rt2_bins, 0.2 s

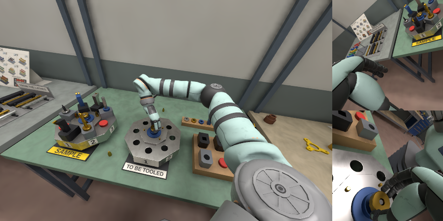R 458 -249 975, 1 0 -100, -99 13 -1, 33, tips 14 16 105, 20 61 105, 5 61 105. L 270 328 1202, 0 0 -100, -100 0 0, 81, tips 13 10 103, 18 -89 104, 3 -90 105. Base. Head -36 31. Camera 141 -54 1367, 61 -50 -61, -58 -81 8

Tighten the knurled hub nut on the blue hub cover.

0 128 128 128 128 128 209 141 128 126 128 128 130 128 128 130 128 128 128 128 128 128 128 0 128 128 128 128 128 128 128 128 128 128 128 128 128 128
